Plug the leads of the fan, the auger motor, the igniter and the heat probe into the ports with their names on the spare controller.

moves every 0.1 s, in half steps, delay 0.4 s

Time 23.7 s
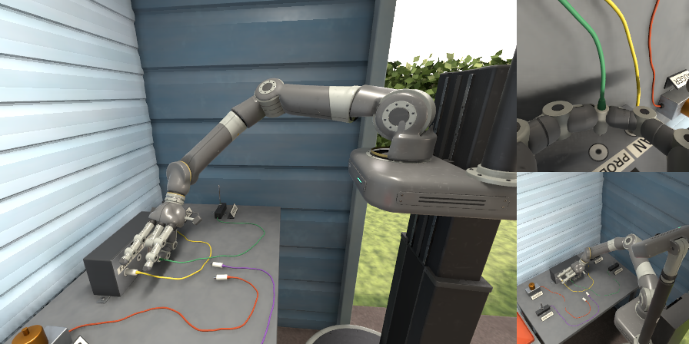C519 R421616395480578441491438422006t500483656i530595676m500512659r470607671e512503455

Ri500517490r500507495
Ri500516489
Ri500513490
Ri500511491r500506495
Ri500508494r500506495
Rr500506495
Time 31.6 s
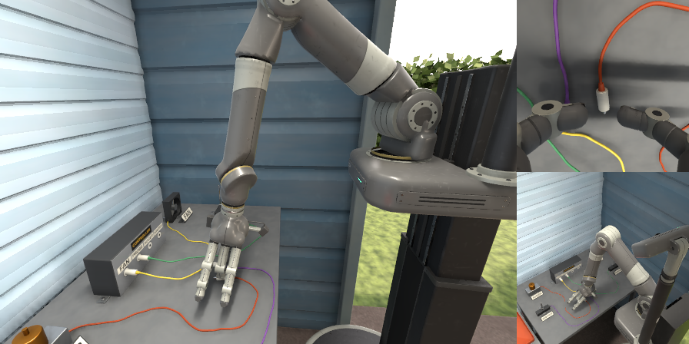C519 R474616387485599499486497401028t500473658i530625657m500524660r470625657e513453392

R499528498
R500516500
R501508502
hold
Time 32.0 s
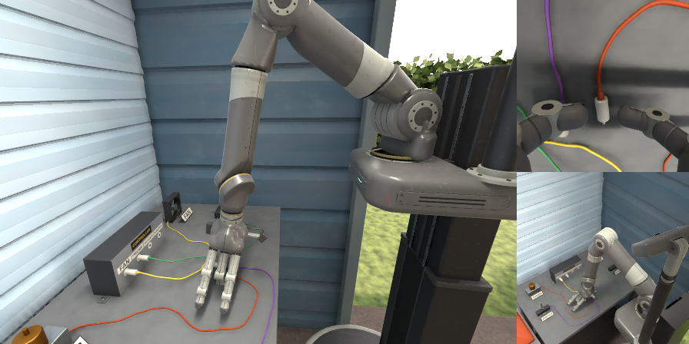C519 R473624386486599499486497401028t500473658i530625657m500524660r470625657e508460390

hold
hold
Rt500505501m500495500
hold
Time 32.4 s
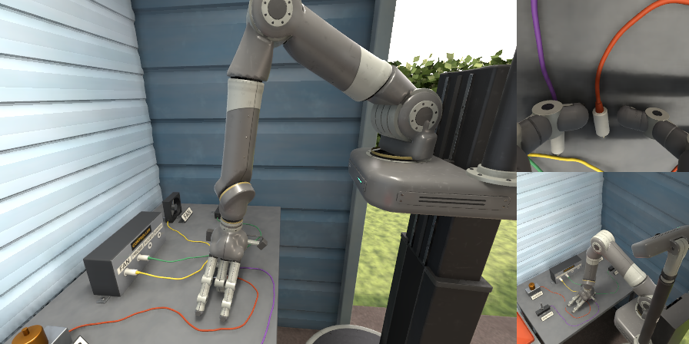C519 R473626386485599499486497401027t500474657i530625657m500524660r470625657e507462388

Rm500495500
Rt500503500m500495500
Rt500503500m500495500
Rm500495500
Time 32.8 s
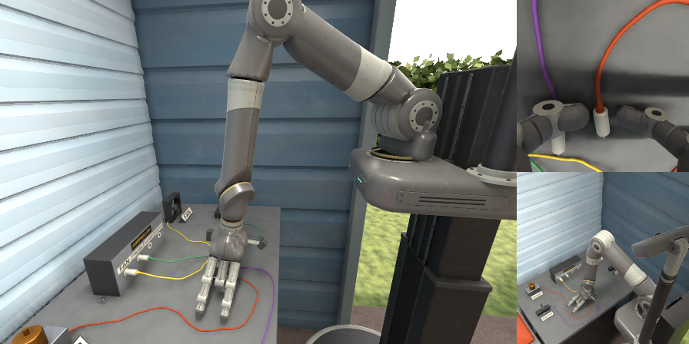C519 R473626386485599499486497401021t500476658i530625657m500521660r470625657e507462388

Rt500503500m500495500
Rt500500501m500495500
Rt500505497i500498502m500490494r500497503
Rt500513493i500495505m500479487r500493506
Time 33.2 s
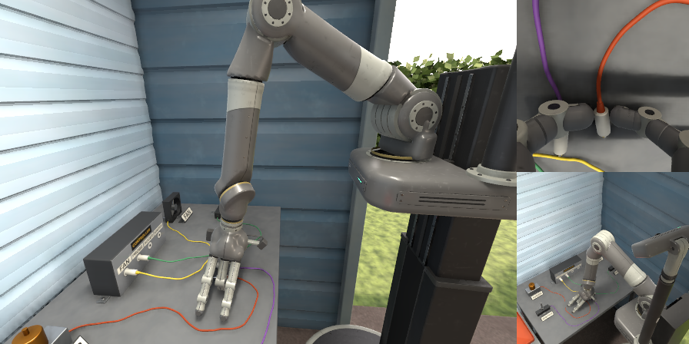C519 R473626386485599499486497401012t500480658i530625657m500516660r470625657e507462388

Rt500519489i500491507m500472480r500493506
Ri500491507r500492506
R498494501i500492506r500492506
R497486503498500501500i500492506m500473482r500492506
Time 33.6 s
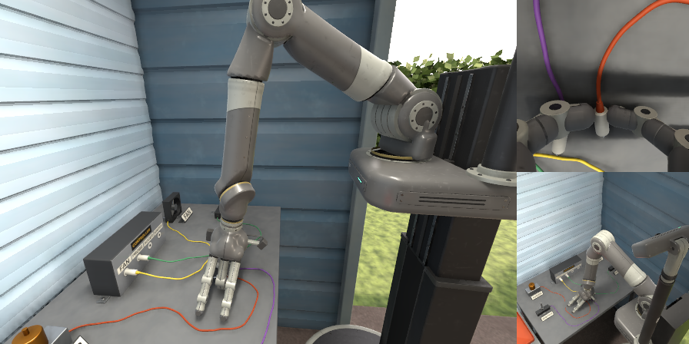C519 R473626386485599499486497401008t500481657i530623658m500513659r470623659e507462388

R493474506494500500500t500517490i500492506r500492505
R488458508488500502500i500492505m500472481r500492505
R481454512486500502500i500492505r500492505
R474460516484498501500i500492505r500492505
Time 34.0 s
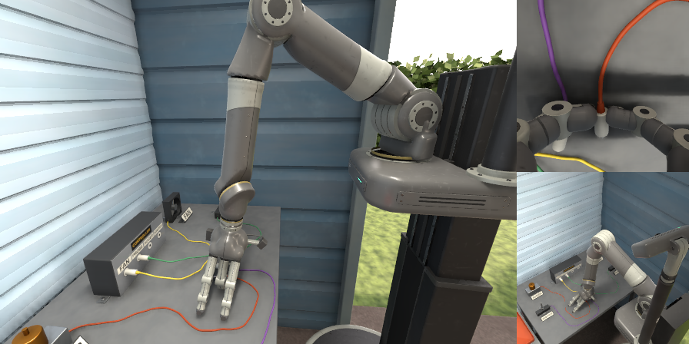C519 R473625386485599498486496401007t500482657i530615665m500512659r470613666e508461390

R470466517482498501500i500492505r500492505e522500623
R463472522480500502500i500492505r500494503e524510616
R456482526478500503500
R449492530478500503500e521550625
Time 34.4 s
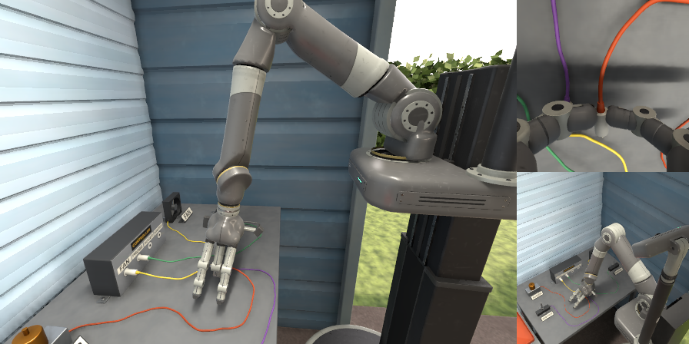C519 R469616388484598489486487402006t500482657i530606671m500512659r470604672e512456411

R438498537476498503500i500499500r500498501e521564619
R427502543470498503500e524590627
R418504548468498503500e527612625
R413506551466500506500i500498500r500498500e525624605
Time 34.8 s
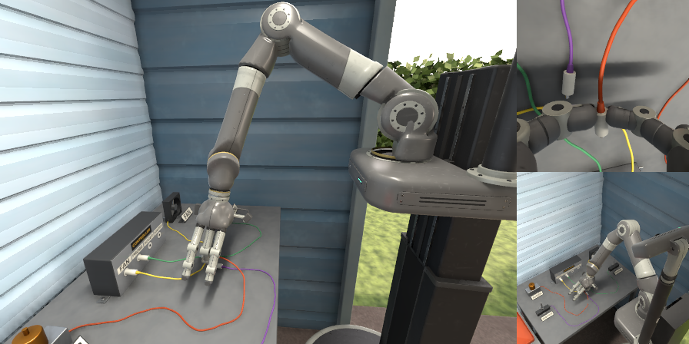C519 R458612395483594472487470406006t500482657i530598675m500512659r470598675e517462436

R414510549470500505500e516624573
R417514537476500503500i500497501r500499500e498612536
R428516526482500503500e483590507
R445516512489500503500e484562494
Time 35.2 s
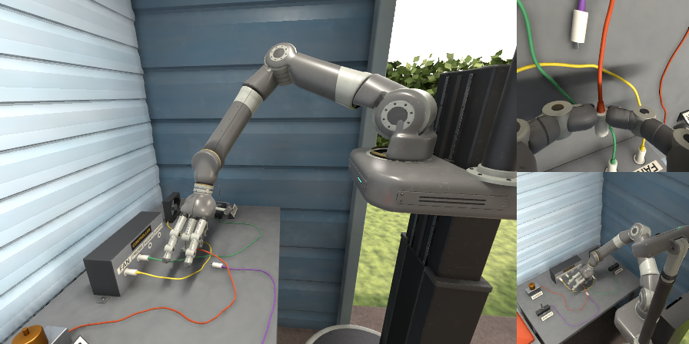C519 R440612405481585451489448415006t500482657i530597675m500512659r470595676e521484461

R466512506e487534491
Re494510495
R498500499
hold
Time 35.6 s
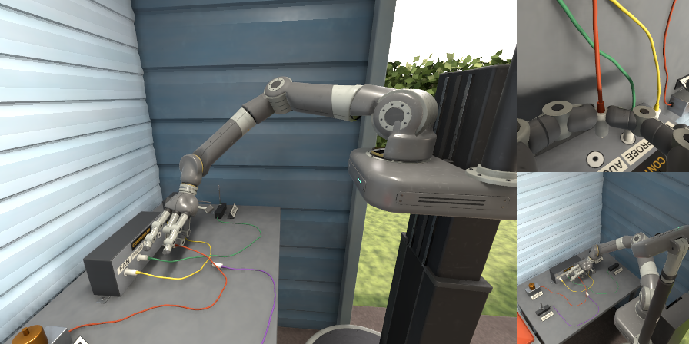C519 R426615409481578441491439422006t500482657i530595676m500512659r470595676e519504464

hold
Ri500512494r500512494
Ri500517490r500517490
Ri500517490r500517490
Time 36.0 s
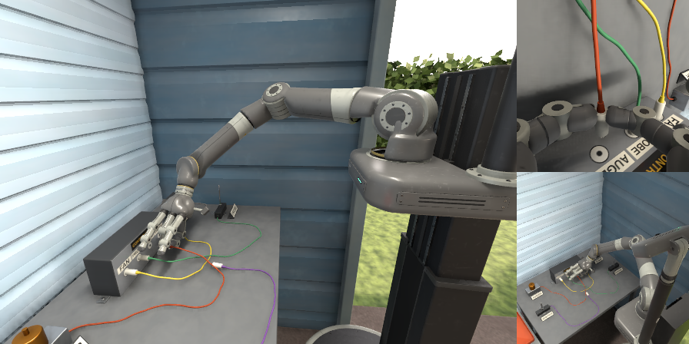C519 R424615410480578441491438422006t500482657i530595676m500512659r470595676e519505464

Ri500516489r500516489
Ri500513490r500514490
Ri500511492r500511491
Ri500507494r500508493
Ri500505497r500505496
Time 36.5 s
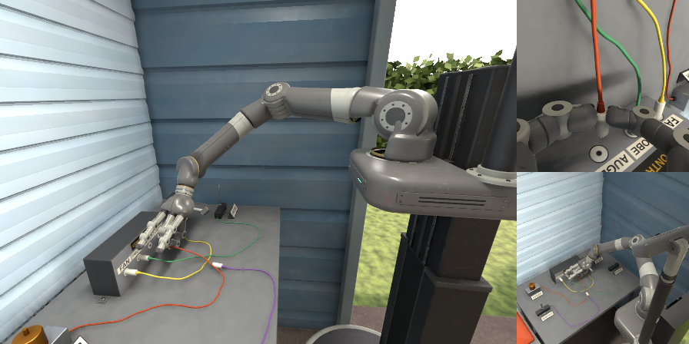C519 R424615410480578441491438422006t500482657i530613666m500512659r470613666e519505464

hold
hold
R484498503499504496500
R468496505498510494500
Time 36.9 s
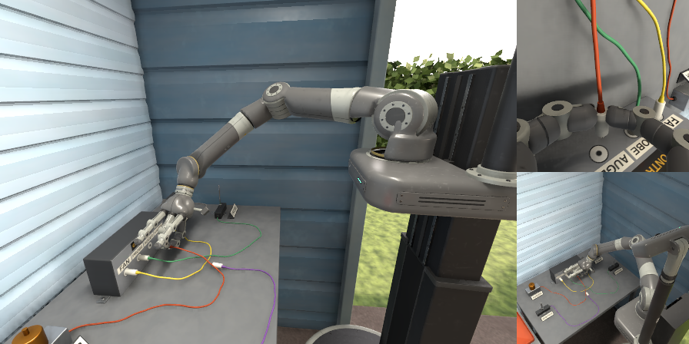C519 R424615409480578441491439422006t500482657i530624657m500512659r470625656e519505464

R471498502500508494500
R482502501501506496500
R488500502
R489500503
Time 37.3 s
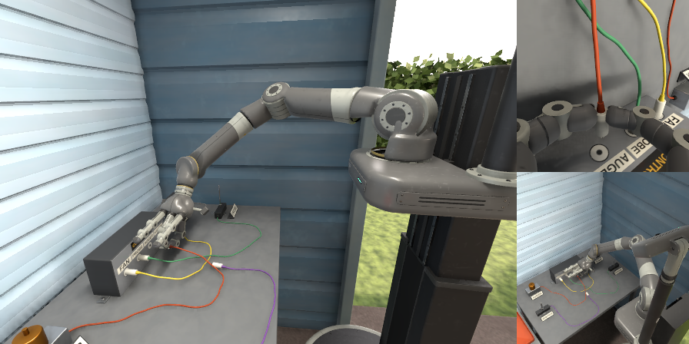C519 R421615410479578441487438423006t500482657i530625656m500512659r470626656e517506462

R490500501
R492500500
hold
R496500501
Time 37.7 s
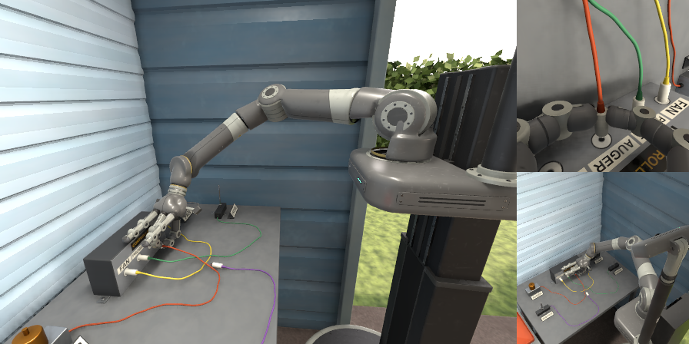C519 R417615411480579442483439423006t500482657i530625656m500512659r470626656e514507459

hold
hold
R490498503
R484498503
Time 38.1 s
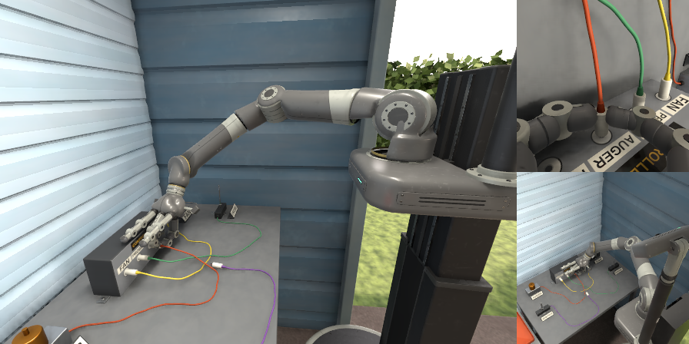C519 R417615410480579442483439423006t500482657i530625656m500512659r470626656e514508458

R482500503
R482500503
R484498503
hold
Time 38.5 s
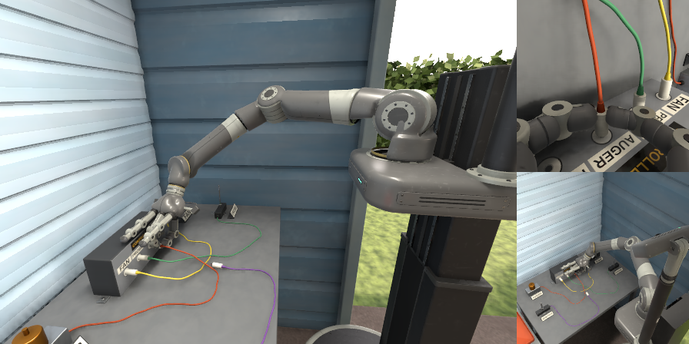C519 R416615411480579442483439423006t500482657i530625656m500512659r470626656e513509458

R492498502
R496498501
R498498501
hold
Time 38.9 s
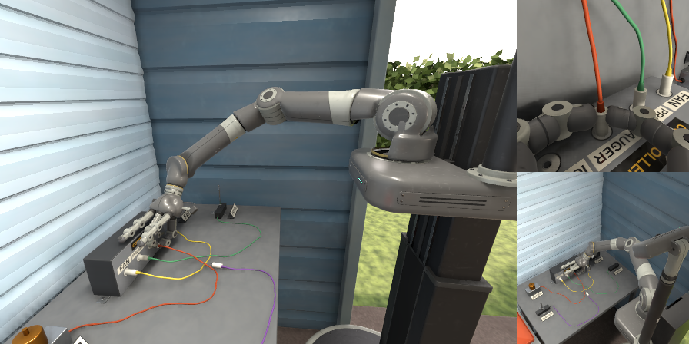C519 R415615411480579442483439423006t500482657i530625656m500512659r470626656e513509457

hold
R498500501t500509495i500501499m500485491
Rt500501500i500499500m500499500
R500500500t500498500i500499500m500501500
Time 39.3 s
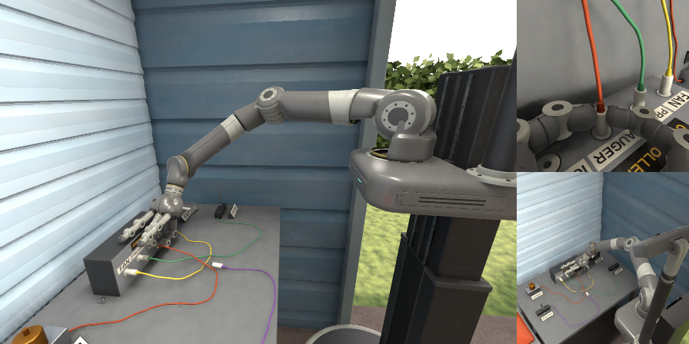C519 R415615411479579442483439423006t500482657i530625656m500512660r470626656e513509458

Rt500497500i500500501m500502500
R502500499t500496499m500503499
R504498501t500492501m500509500
R508490506t500490502m500511500r500499501
R516480512t500495500m500508500
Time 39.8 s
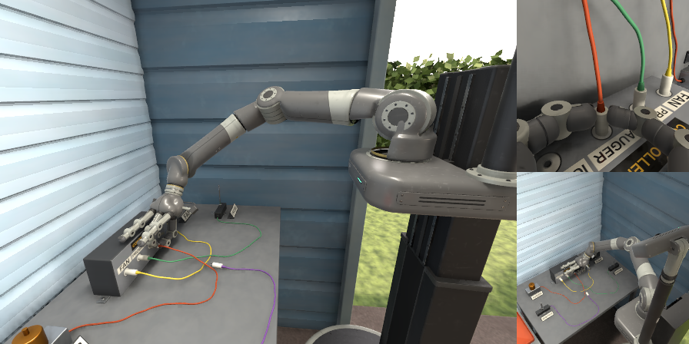C519 R415615411479579442483439423010t500481658i530624657m500514660r470626656e513509458

R532470517504500499500t500499500m500503500
R548466515512500498500
R562474498522500497500
R571490479528500496500
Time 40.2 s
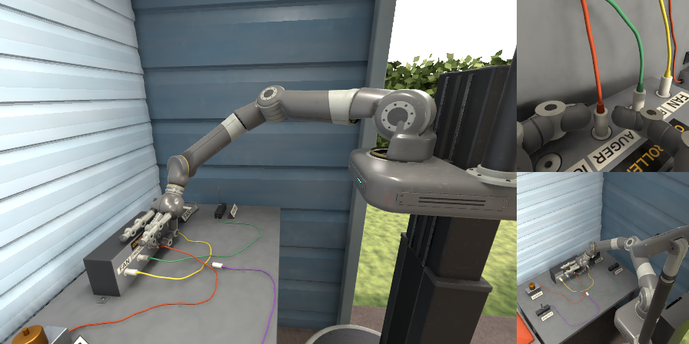C519 R416614412479579442483439423026t500473658i530625657m500523660r470626656e515506460

R573500472532500495500
R573500472532502495500
R573500472532502497500
R573500472534500496500
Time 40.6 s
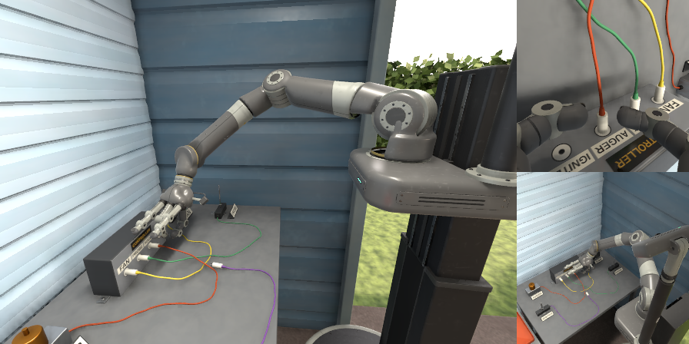C519 R430608412480587454482451415027t500473658i530625657m500524660r470625657e519487460

R571502472534500494500e483422380
R571506472530500495500e485440379
R571518472526500496500e482458378
R567528473522500496500e481478382
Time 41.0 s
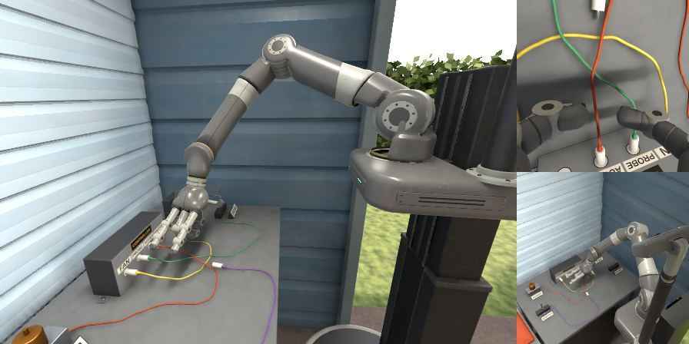C519 R445609407482595474480471407027t500474658i530625657m500524660r470625657e517465440

R554530478516500497500e483494403
R538524487510500499500e487500429
R521514494e491502457
R508506498
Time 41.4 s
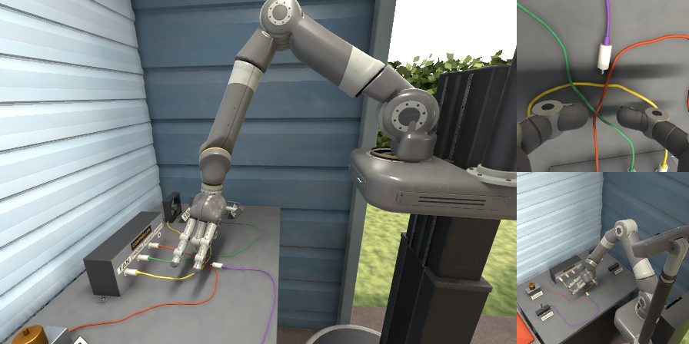C519 R461612402484599494479491403027t500474658i530625657m500524660r470625657e514455415

hold
hold
R499518498500506500500
R496536495500510500500
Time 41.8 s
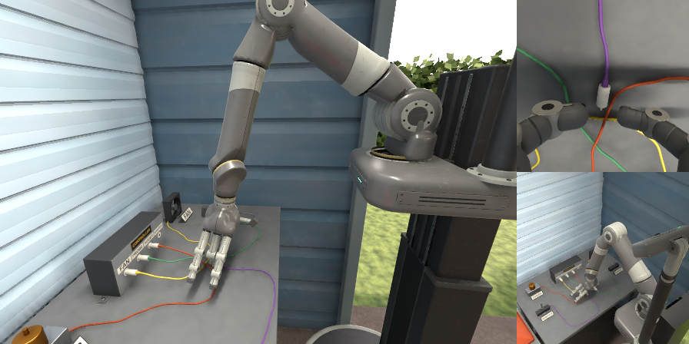C519 R468616399485599500479497402027t500474658i530625657m500524660r470625657e512455405

R496542495502510499500
R497536497502508499500
R500526500500504500500
R500518500
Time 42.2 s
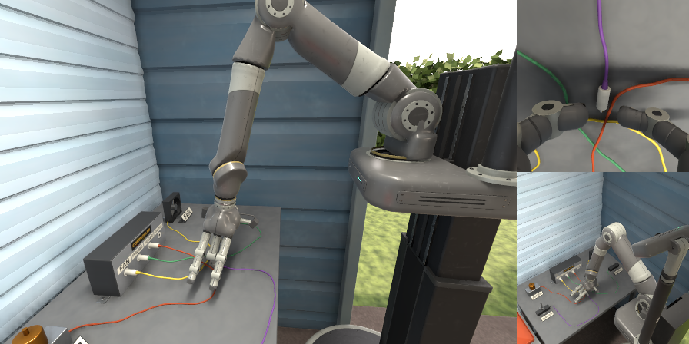C519 R468619399485599501476497403027t500474658i530625657m500524660r470625657e509458402

hold
hold
hold
Rt500506500m500496501
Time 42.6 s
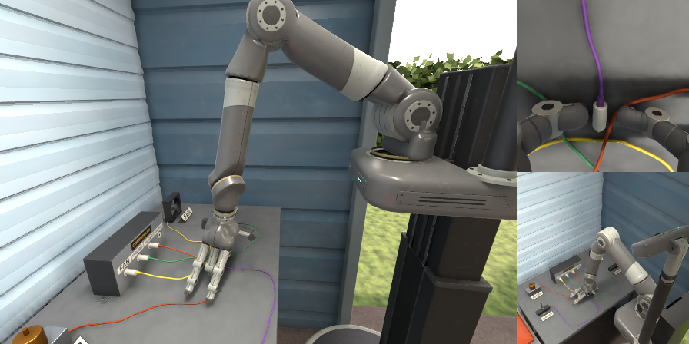C519 R467626398485599502471497404027t500474658i530625657m500524659r470625657e506463399

hold
hold
Rt500504500m500502501
hold
Rt500502500
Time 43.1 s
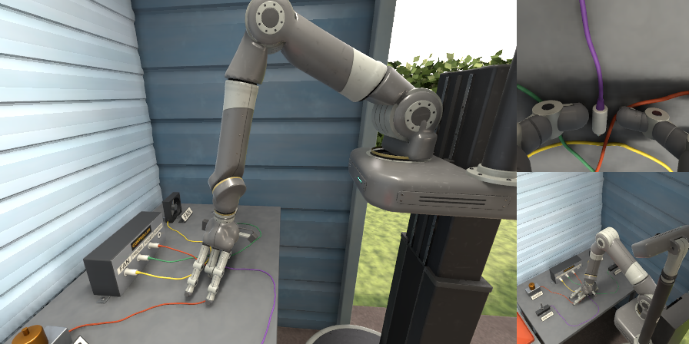C519 R467626398485599501472497404022t500477658i530625657m500522659r470625657e506463399

Rt500503500
Rt500503500
Rt500503500
Rt500503500
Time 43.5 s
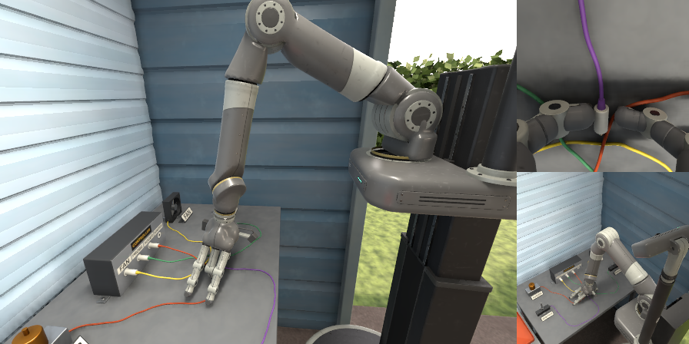C519 R467626398485599501471497404019t500480658i530625657m500522659r470625657e506463399

Rt500503500
Rt500503500
Rt500503500
Rt500503500
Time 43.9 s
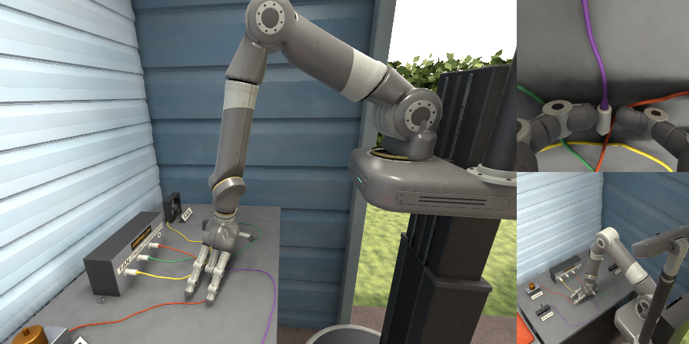C519 R467626398485599501471497404016t500483658i530625657m500523659r470625657e506463399

hold
Rt500503500
hold
Rt500501498i500499501m500496499r500499501
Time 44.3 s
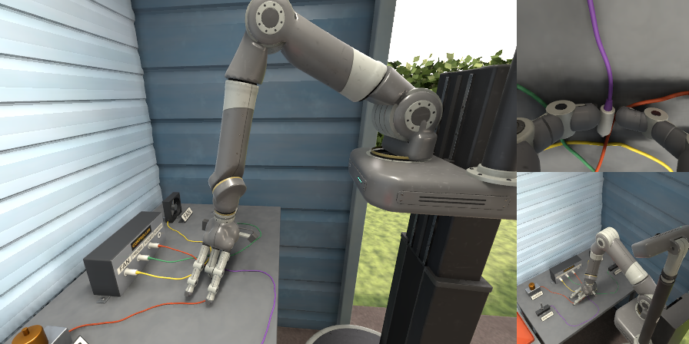C519 R467626398485599501471497404013t500486658i530625657m500523659r470625657e506463399

Rt500507494i500495505m500485493r500496503
Rt500513490i500493506m500475487r500493506
R501498502t500515490i500493506m500473485r500492507
R497486505498500501500i500492506r500492506
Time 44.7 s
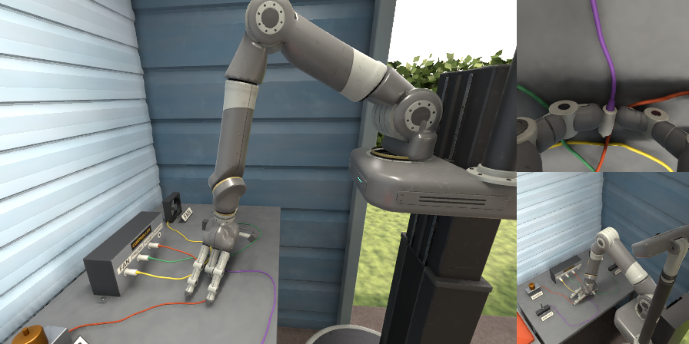C519 R467626398485599501471497404011t500488658i530625657m500523659r470625657e506463399

R493472506492498500500t500515490i500492506r500492506
R490458507488496502500i500492506r500492506
R486454515486496502500i500492505r500492505
R480460517482496503500i500492505r500492505
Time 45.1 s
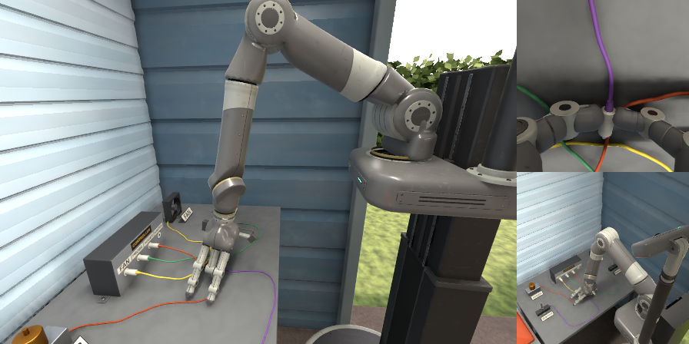C519 R467626398485599501471497404006t500489656i530619662m500519657r470618662e506462400

R473464521480494504500i500492505r500495503e538502620
R468470526480494504500i500492505r500494503e537518616
R462482532478494503500i500492504e535540623
R455492539476494503500e535558623
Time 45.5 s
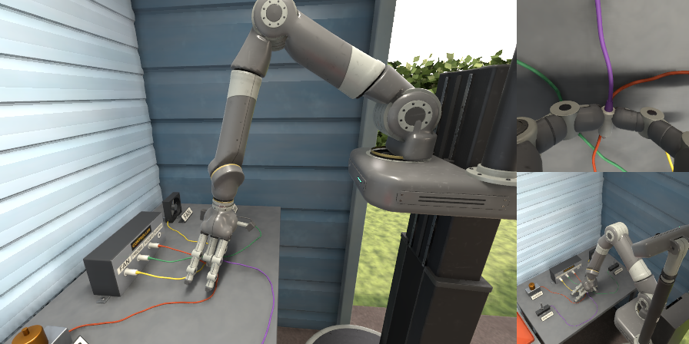C519 R465617400484598492474488404006t500489657i530609669m500519658r470608670e513458422

R446500543473494506500r500495502
R438504550469492507500i500496502r500495502
R433504556468492505500
R431506556468494505500r500496502
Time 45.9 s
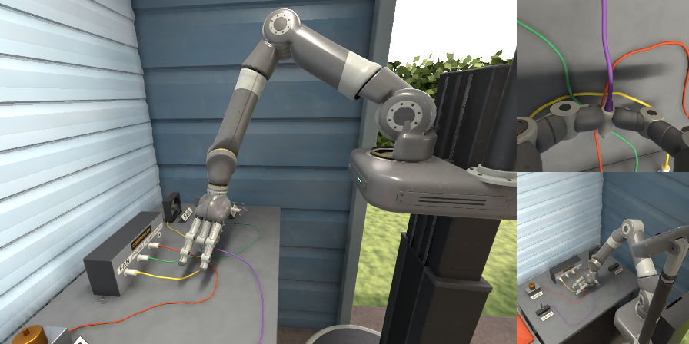C519 R457612406482596477479473406006t500489657i530600674m500519658r470601673e520465447

R429512549471494507500
R424516540475494508500
R437516525485496505500
R455516511492500502500
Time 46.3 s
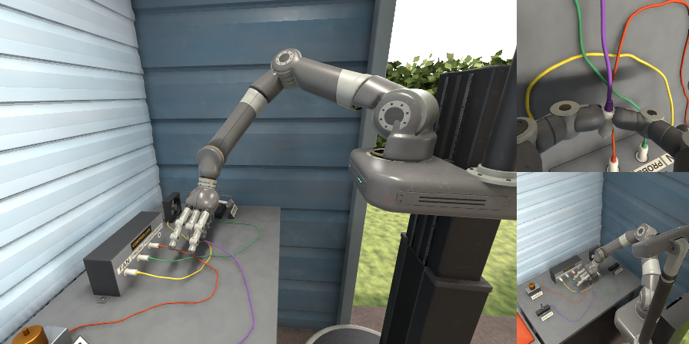C519 R441612418481586453486450415006t500489657i530595676m500519658r470596675e528490470

R475508501
R492502500
R498500501
hold
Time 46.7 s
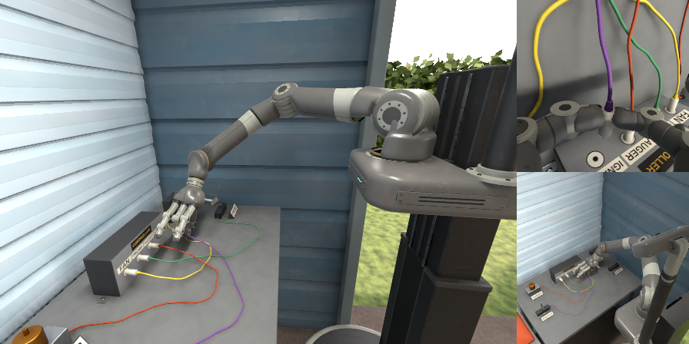C519 R428615424480579441491439421006t500489657i530595677m500519658r470594677e525509470

Ri500504498r500504498
Ri500517490r500517490
Ri500517490r500517490
Ri500517490r500517490
